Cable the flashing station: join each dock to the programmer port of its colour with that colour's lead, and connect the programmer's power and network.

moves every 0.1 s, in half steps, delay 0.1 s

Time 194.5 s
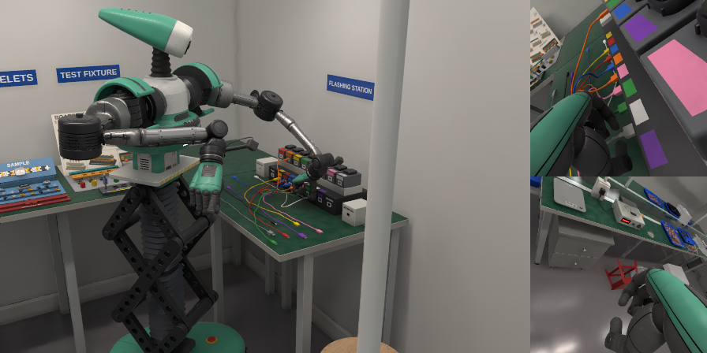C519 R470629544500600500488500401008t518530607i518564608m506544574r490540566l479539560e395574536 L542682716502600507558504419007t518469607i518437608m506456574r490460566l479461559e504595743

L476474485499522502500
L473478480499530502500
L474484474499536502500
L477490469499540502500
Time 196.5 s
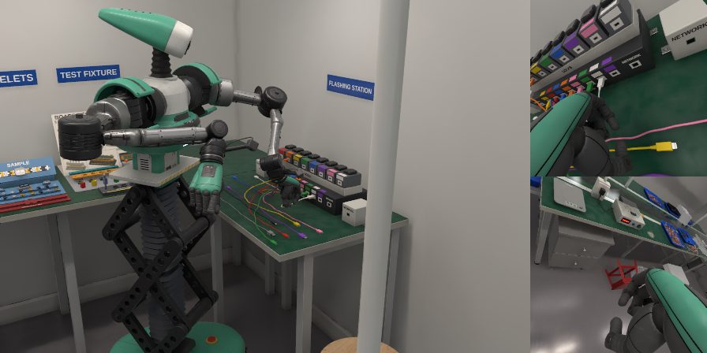C519 R470629544500600500488500401008t518530607i518564608m506544574r490540566l479539560e395574536 L525678681502600501434502425007t518469607i518437608m506456574r490460566l479461559e508591736

L499526497497540501500
L500526500497536501500
L500522500500530500500
L500516500500522500500
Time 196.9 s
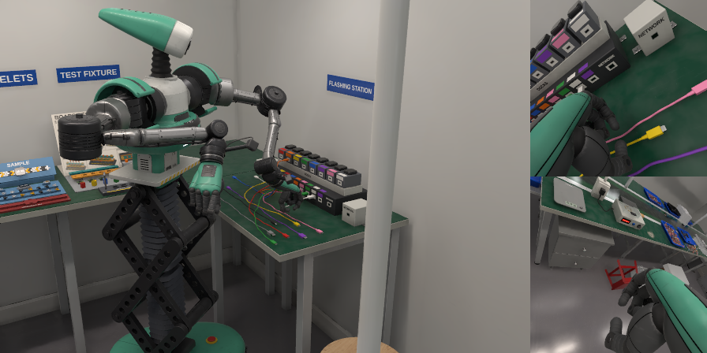C519 R470629544500600500488500401008t518530607i518564608m506544574r490540566l479539560e395574536 L526683681501600500417501444007t518469607i518437608m506456574r490460566l479461559e507591739

L500510500499514502500
hold
L499500502500502500500
hold
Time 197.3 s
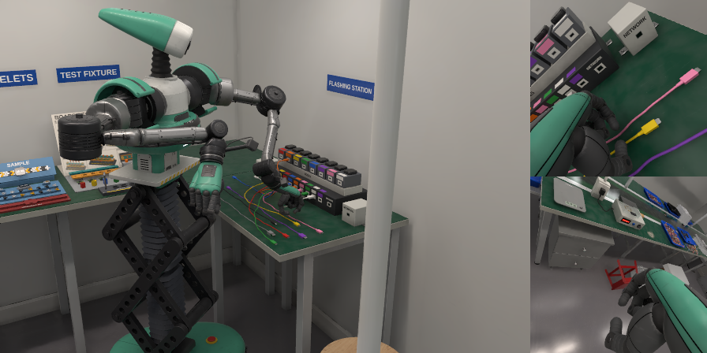C519 R470629544500600500488500401008t518530607i518564608m506544574r490540566l479539560e395574536 L525685681501600500414500449007t518469607i518437608m506456574r490460566l479461559e506591740

hold
L507510493498498499500
L513520484498496499500
L514530478500496500500
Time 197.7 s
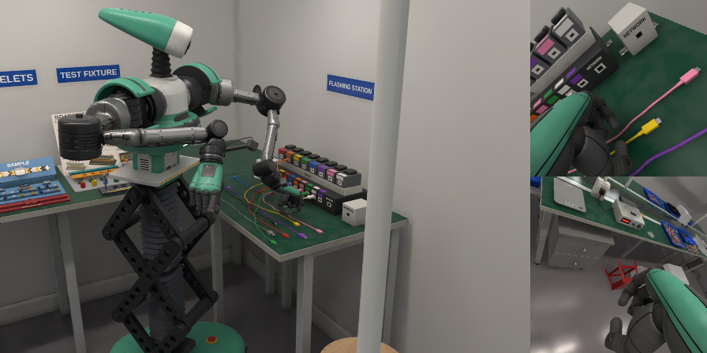C519 R470629544500600500488500401008t518530607i518564608m506544574r490540566l479539560e395574536 L526686680501600499414501449007t518469607i518437608m506456574r490460566l479461559e507592738

L511532479500496500500
L506528487
L502520497
hold
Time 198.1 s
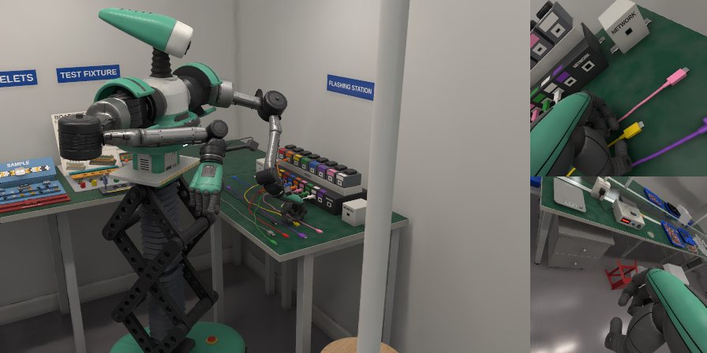C519 R470629544500600500488500401008t518530607i518564608m506544574r490540566l479539560e395574536 L528692677501600499415501447007t518469607i518437608m506456574r490460566l479461559e508595733

L499506502
hold
hold
Lt500496500i501505500
hold
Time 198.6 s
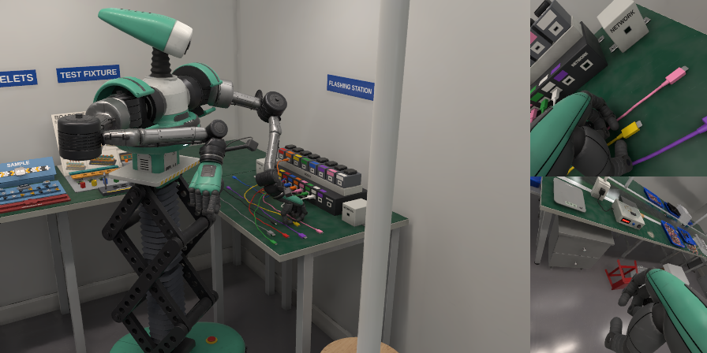C519 R470629544500600500488500401008t518530607i518564608m506544574r490540566l479539560e395574536 L528692677502600499415501447007t518469606i518438608m506456574r490460566l479461559e508595733

hold
L498506499t500497500i500505500
hold
Lt500498500
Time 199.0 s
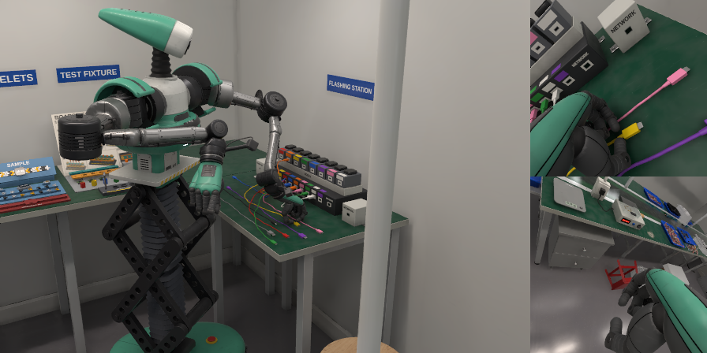C519 R470629544500600500488500401008t518530607i518564608m506544574r490540566l479539560e395574536 L529692677502600499415501447001t518465606i518441608m506456574r490460566l479461559e508595733

Lt500498500i501505500
Lt500498500
Lt500498500
Lt500497500i501505500
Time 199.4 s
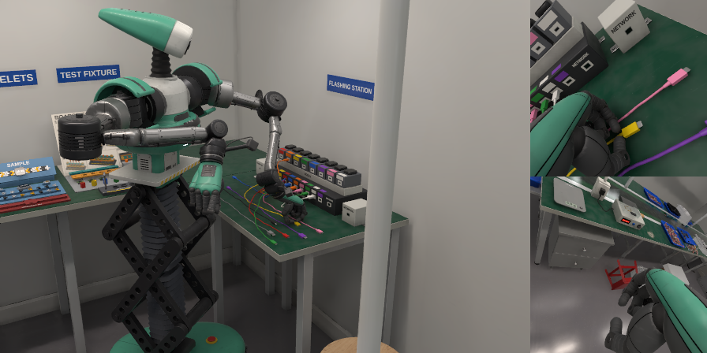C519 R470629544500600500488500401008t518530607i518564608m506544574r490540566l479539560e395574536 L529692677502600499415502447000t518463607i519442608m506456574r490460566l479461559e508595733

Li500505500
Lt500497500i500505500
Lt500496500i500505500
Lt501497498i501504498
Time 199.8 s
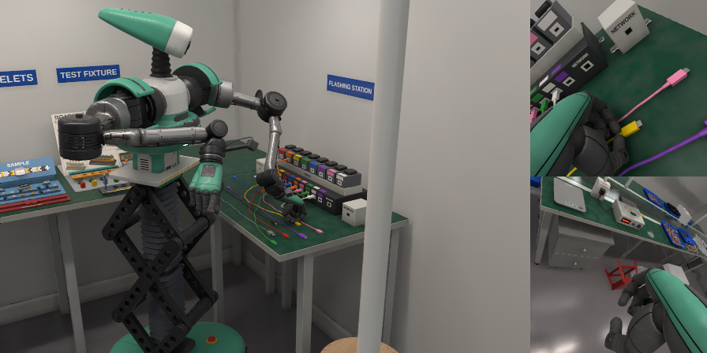C519 R470629544500600500488500401008t518530607i518564608m506544574r490540566l479539560e395574536 L529692677502600499415502447000t518460607i519444608m506456574r490460566l479461559e508595733

Lt501497497i501505497m500500498r500499499l500500499
Lt500497497r500499498
Lt500497498m500500498l500500498
Li501505499
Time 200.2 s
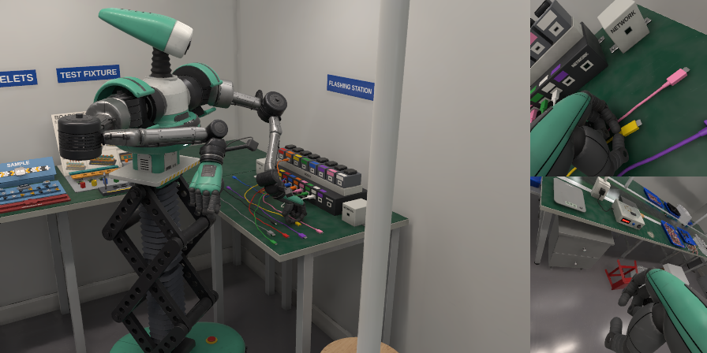C519 R470629544500600500488500401008t518530607i518564608m506544574r490540566l479539560e395574536 L529692677502600499415501447000t518460606i519444607m506456572r490459564l479461558e508595733

Lm500500499r500500499
L494502498
L495498497
L497488498501496503500
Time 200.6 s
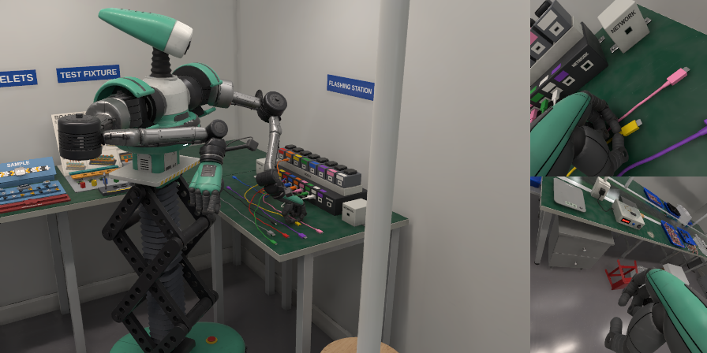C519 R470629544500600500488500401008t518530607i518564608m506544574r490540566l479539560e395574536 L528692677502600499415501447000t518459606i519445608m506456572r490459563l479461557e508595733

L498470499500492500500t501496498m500500499
L500452504500484500500i501505497r499500499l500500499
L497442512498474499500t501495497i501506497m500500499
L494442527498466499500t501494497m500500499
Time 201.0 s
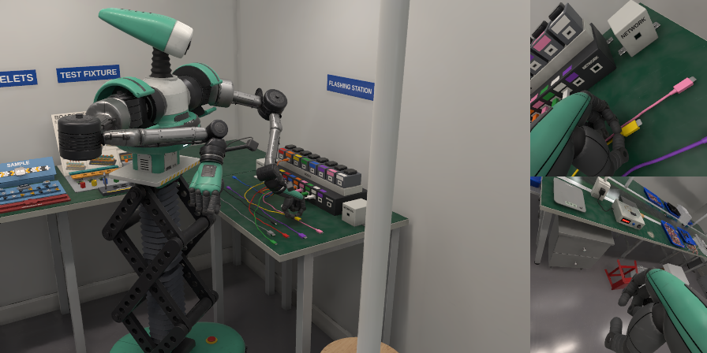C519 R470629544500600500488500401008t518530607i518564608m506544574r490540566l479539560e395574536 L528682678502600499424501435000t518460606i519446608m506456570r490459563l478461556e508592735

L492450545501462498500i501507496r500500499
L490460560501460498500t501493496m500500499
L487468572501458498500t501492495i501508495l501499499
L486474581499458497500
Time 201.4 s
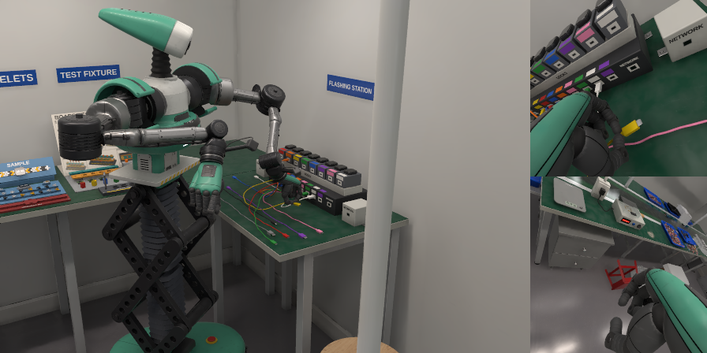C519 R470629544500600500488500401008t518530607i518564608m506544574r490540566l479539560e395574536 L526675689504600499442501419000t518460606i519446608m506456570r490460562l479460556e505589744

L484478585500460500500t501491495i501509495m500500499r500499499
L484478585500460500500e468478558
L485476583501460498500t501489494i502510494m500500499l500500499
L486476581499458497500
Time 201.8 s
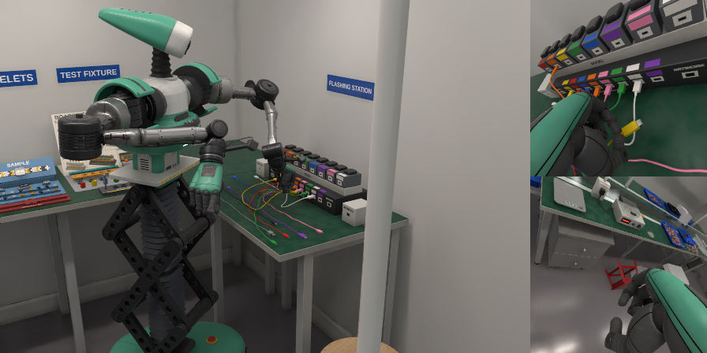C519 R470629544500600500488500401008t518530607i518564608m506544574r490540566l479539560e395574536 L523670706505600500467501406000t518460606i519446608m506456569r490459561l479460555e498585756

L485476583499458497500t501488493i502512493m500500499r500500499
L485476583500458500500
L485478583500460500500t502487492i501513492m500500499r500500499
L486478581500460500500t502486491i501514491m500500498r500499498l500500499
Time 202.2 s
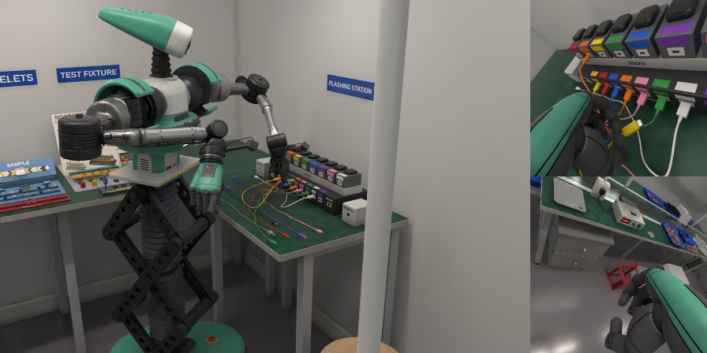C519 R470629544500600500488500401008t518530607i518564608m506544574r490540566l479539560e395574536 L520665725506600500499500400000t517460606i519446608m506456567r490459560l479460555e488582767

L485476583501460498500m500500497l500499498
L485476583501458498500r500499497
L485476583499458497500m500499498l500499498
L487478582499460497500m500499498r500499498
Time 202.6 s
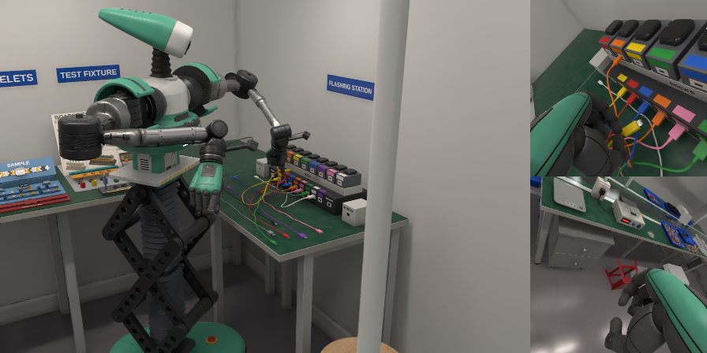C519 R470629544500600500488500401008t518530607i518564608m506544574r490540566l479539560e395574536 L517660742507600501528499404000t517460606i519446609m506455564r490458557l478459552e476579776

L488480581500462500500
L496488573500466500500
L507498564501472498500
L516512549501482498500
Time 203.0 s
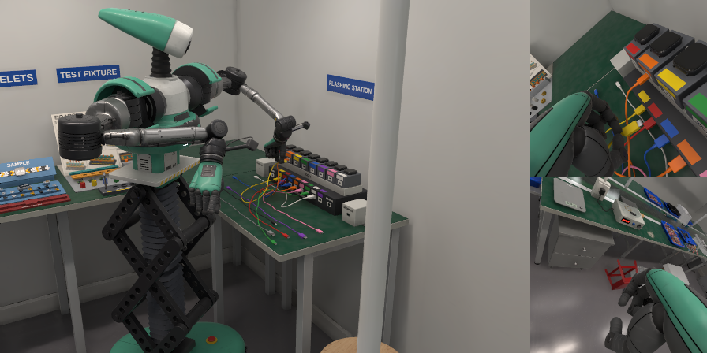C519 R470629544500600500488500401008t518530607i518564608m506544574r490540566l479539560e395574536 L517659757507600503549499413000t517460606i519446609m506455563r490457557l478458552e467577780

L527524536500490500500
L527528525
L522522514t503485490i503515490l500500499
L512512508t503482488i503517488
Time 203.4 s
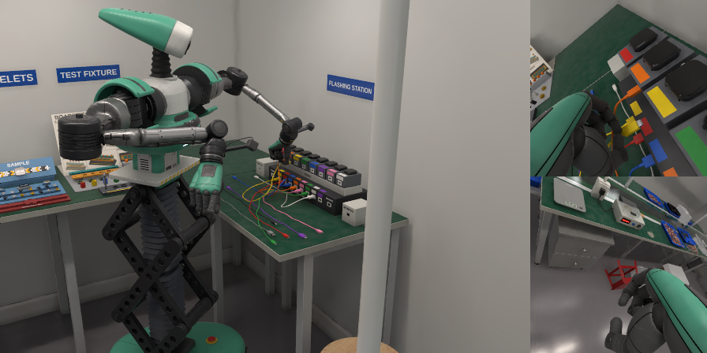C519 R470629544500600500488500401008t518530607i518564608m506544574r490540566l479539560e395574536 L522663761507600503551499414000t517460606i519446609m506455563r490457557l478458551e469577779

hold
hold
L500500500
hold
L502500501498500499500
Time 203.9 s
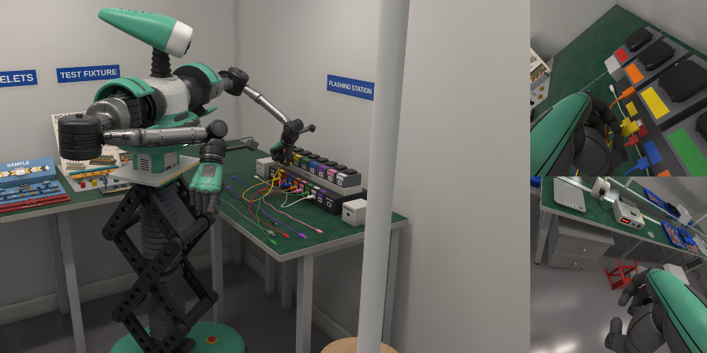C519 R470629544500600500488500401008t518530607i518564608m506544574r490540566l479539560e395574536 L522664761507600503551499414000t517459607i519446609m506455563r490457556l478458551e470578779

L505498503492500497500
L508498505488500497500
L512498508487500499500
L513498506
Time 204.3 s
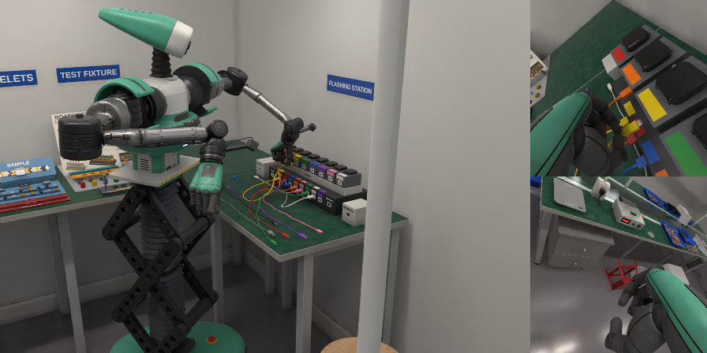C519 R470629544500600500488500401008t518530607i518564608m506544574r490540566l479539560e395574536 L524664762508600497551493414000t517459607i519446609m506455563r490457556l478458551e468577780

L513498506496500500500
L511500505
L510500507
L510498507
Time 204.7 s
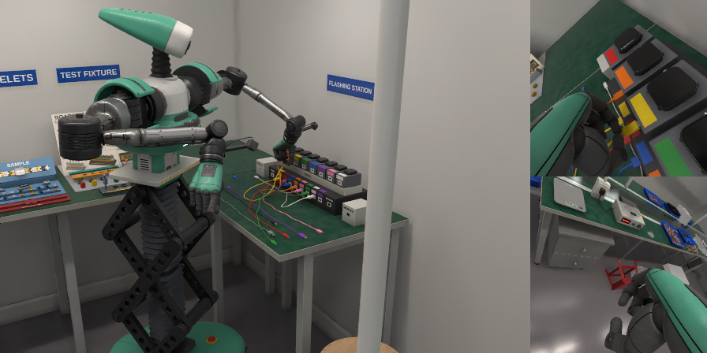C519 R470629544500600500488500401008t518530607i518564608m506544574r490540566l479539560e395574536 L526664763508599494551490415000t517459607i519446609m506455563r490457556l478458551e468577780

L512498508i504518487
L515500507t504479485i504520485
L515500507t505477483i505522483
L515500507t505477482i505523481
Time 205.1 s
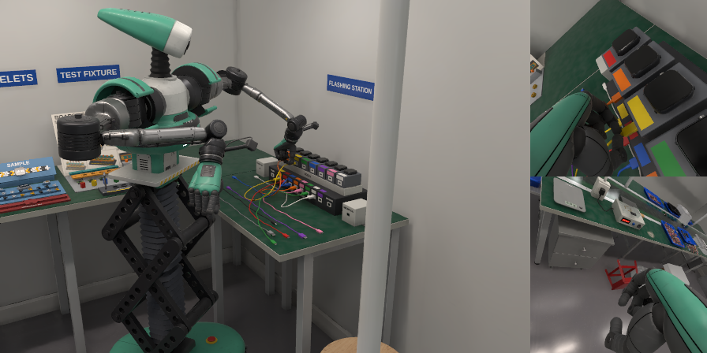C519 R469629544500600500489500401008t518530607i518564608m506544574r490540566l479539560e395574536 L527664763508599494551491415000t516459606i519445609m506455563r490457556l478458551e469577779

hold
Lt506477482i506523481
hold
hold
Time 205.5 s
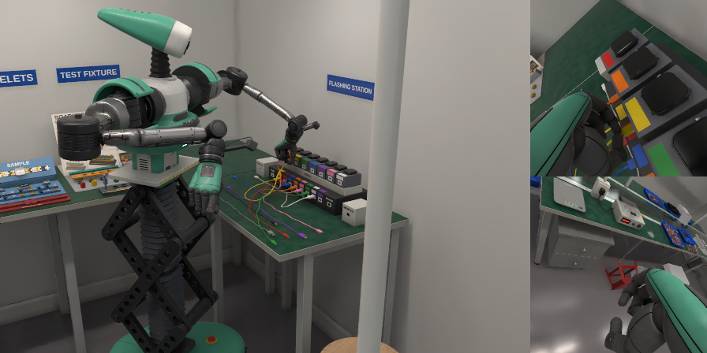C519 R469629544500600500488500401008t518530607i518564608m506544574r490540566l479539560e395574536 L528663764508599494551491415000t516459606i519445609m506455563r490457556l478458551e469577779

hold
L509500504
L514500504
L517500506
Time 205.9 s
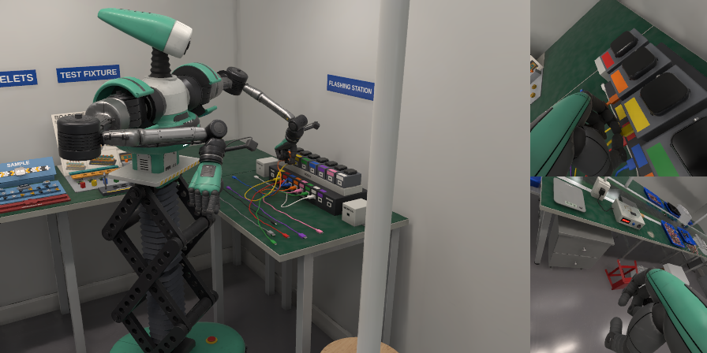C519 R469629544500600500488500401008t518530607i518564608m506544574r490540566l479539560e395574536 L528663764508599494551491415000t516459606i519445609m506455563r490457556l478458551e469577779

L521500509
L522500510
hold
hold
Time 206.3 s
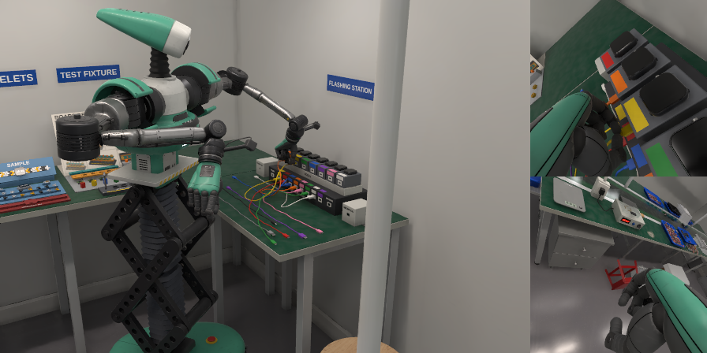C519 R469629544501600500489500401008t518530607i518564608m506544574r490540566l479539560e395574536 L528663764508600494551491415000t515459606i519445609m506455563r490457556l478458551e470577779

hold
L519500507t506479484i505521483l500500501
Lt504491494i502510492m500501505r500502503l501500503
L516500505t503506498i500496497m500501509r500504505l501502507
L514500504t502511501i498491499m500500508r500502505l501502505
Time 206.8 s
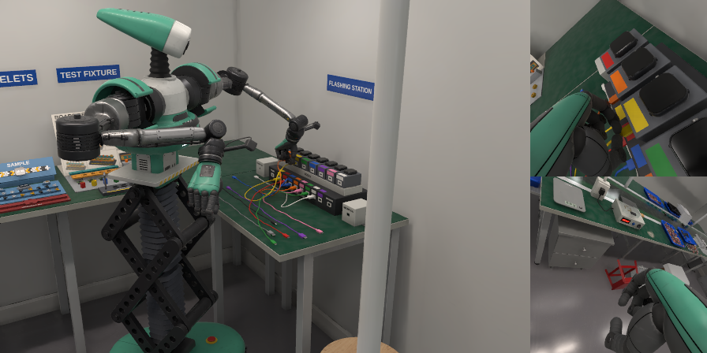C519 R469629544501600500488500401008t518530607i518564608m506544574r490540566l479539560e395574536 L527664764508599494552491415000t517460606i522444608m506456568r490459559l478459554e470577779

L514500504t501513502i496490499m500500506
L508500503t500508501i498492500r500500502l500500502
L499496502t500502500i498495500r500500502
L491490496i499500500m500500501r500500502l500500502
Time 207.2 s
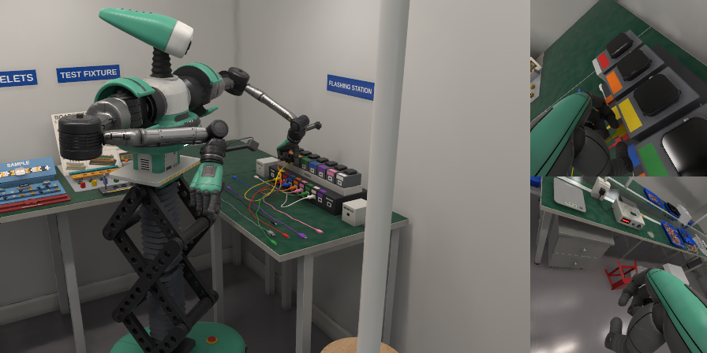C519 R470629544500600500488500401008t518530607i518564608m506544574r490540566l479539560e395574536 L529663764508599494551490415011t518471607i517433607m506456574r490460563l478460558e470577779

L482482491502504501500t500499500r500500502
L476478482502508501500i500503500r500500502
L466474468502516501500
L458474454500522500500
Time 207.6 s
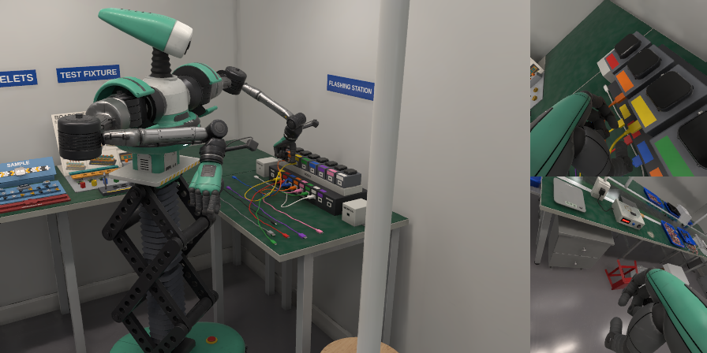C519 R470629544500600500488500401008t518530607i518564608m506544574r490540566l479539560e395574536 L524659761508600494546491412009t518470607i518435608m506456574r490460565l478461559e466576781

L462482433502530501500
L470490414502534501500
L488502397503538499500
L505510389503538499500
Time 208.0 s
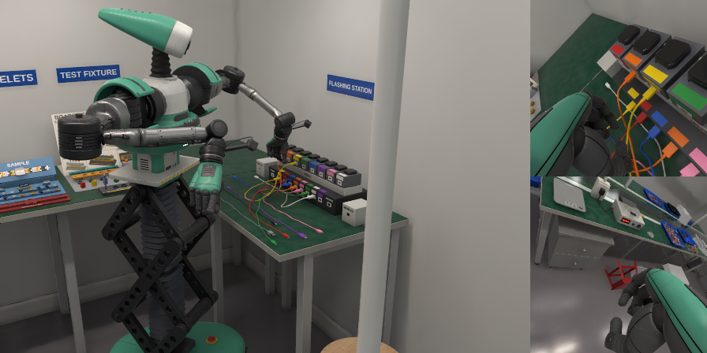C519 R470629544500600500488500401008t518530607i518564608m506544574r490540566l479539560e395574536 L518657744507600494525493403009t518470607i518436608m506456574r490460566l478461559e468577780

L514518385503538502500e588522457
L517522385503540502500e593518444
L517524385502540501500e591518433
L515524384502538501500e588520423
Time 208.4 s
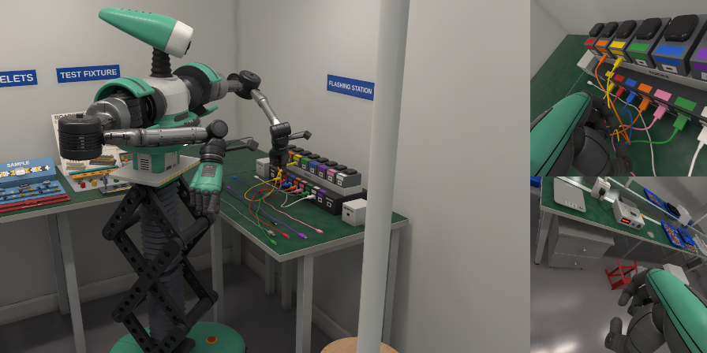C519 R470629544500600500488500401008t518530607i518564608m506544574r490540566l479539560e395574536 L521661721505600496497496400009t518470607i518436608m506456574r490460566l478461559e487581768

L513526384502538501500e581518419
L516526387503538499500e572522413
L517524385501540498500e562522411
L515524384500540500500
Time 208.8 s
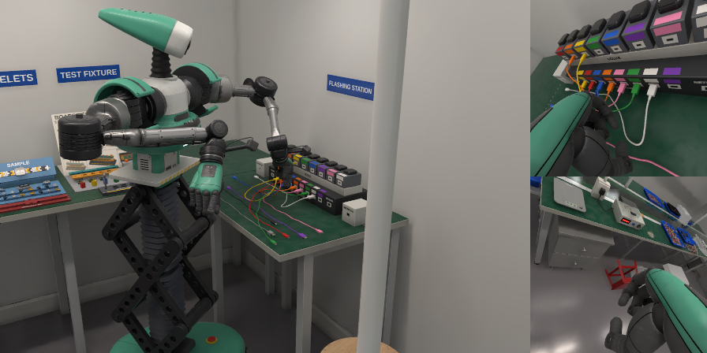C519 R470629544500600500488500401008t518530607i518564608m506544574r490540566l479539560e395574536 L524667694503600497467498406009t518470607i518436608m506456574r490460566l478461559e502585750

L514524385502538501500
L514524385502538501500
L514526385502538501500
L515526388500540500500
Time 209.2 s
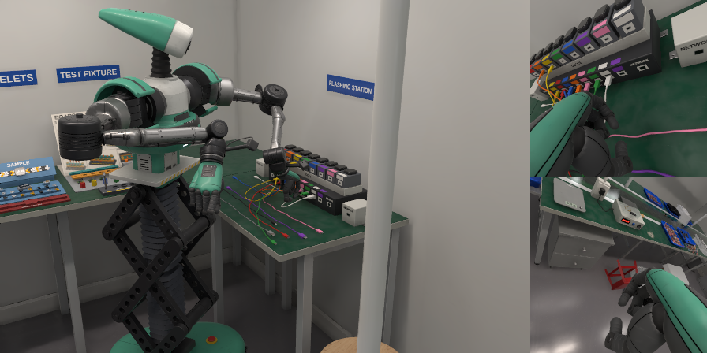C519 R470629544500600500488500401008t518530607i518564608m506544574r490540566l479539560e395574536 L527672674502600498446499416009t518470607i518436608m506456574r490460566l478461559e510590730

L515532403501540498500
L510538421501538498500
L506544447502534501500
L504542467502530501500
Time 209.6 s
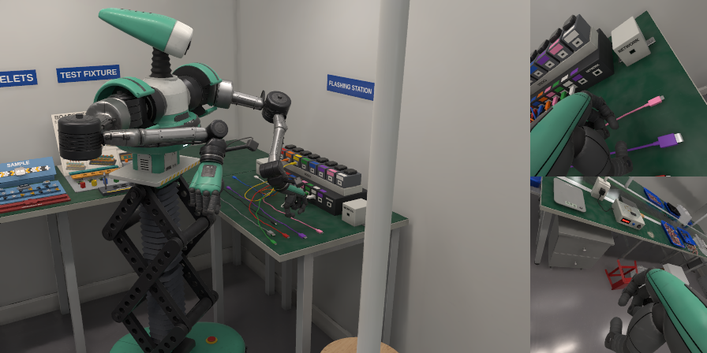C519 R470629544500600500488500401008t518530607i518564608m506544574r490540566l479539560e395574536 L529679657501600499426501433009t518470607i518436608m506456574r490460566l478461559e511593716

L504534486500522500500
L501526498498514499500
L501514503
L501504503500502500500
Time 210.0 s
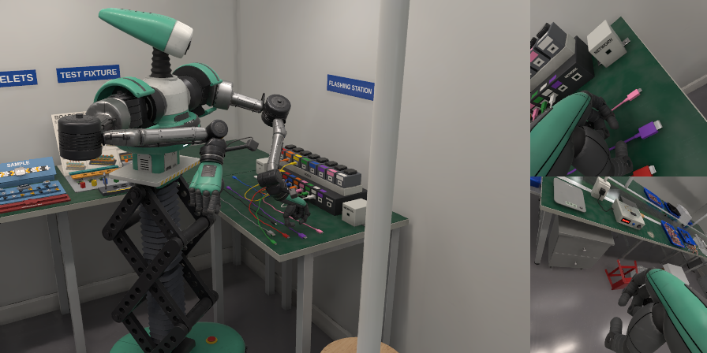C519 R470629544500600500488500401008t518530607i518564608m506544574r490540566l479539560e395574536 L529685655501600499419501442009t518470607i518436608m506456574r490460566l478461559e511595714

hold
L500500500
L500502500500502500500t500499500i501503500
L505508496500510500500t500499499i500502499
L510518492500518500500t500493497i501507497m500500498r500500498l501500499
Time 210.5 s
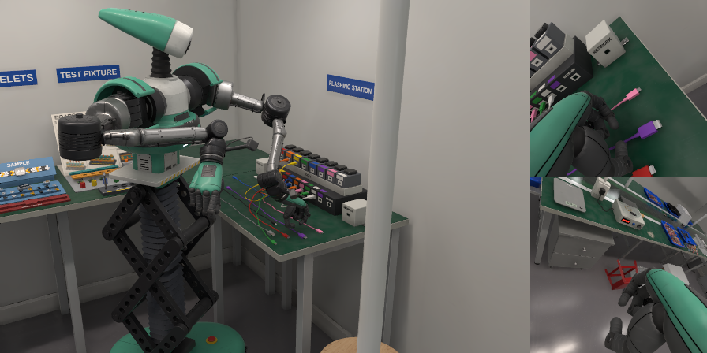C519 R470629544500600500488500401008t518530607i518564608m506544574r490540566l479539560e395574536 L529685655501600500418501443007t518469607i518437608m506456574r490460566l478461559e511595714

L514526490500522500500t500499500i499500500m499500500r500500501l501500500
L512530489500522500500t501496499i501505499m500500499r500500499l500500499
L509526494498514499500t500502502i500498502m500500501r500500501l500500501
L504520498t500499500i500502500
